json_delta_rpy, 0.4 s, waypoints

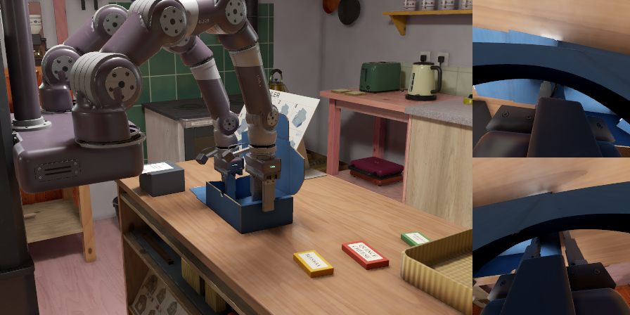R 456 -99 68, 1 0 -100, -5 -100 0, 48. L 474 112 18, 3 0 -100, -6 -100 0, 6. Base. Camera -184 -1110 516, 47 84 -26, 87 -49 -1

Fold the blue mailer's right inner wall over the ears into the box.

{"right": {"position": {"x": 0.5, "y": -7.2, "z": -38.0}, "rotation": {"roll": -0.1, "pitch": 0.0, "yaw": -0.1}}, "left": {"position": {"x": 0.3, "y": -0.4, "z": -6.8}, "rotation": {"roll": -0.2, "pitch": 1.3, "yaw": 0.4}, "grip": 0.00}, "base": {"forward": -0.1, "left": -0.1, "turn_left": 0.0}}
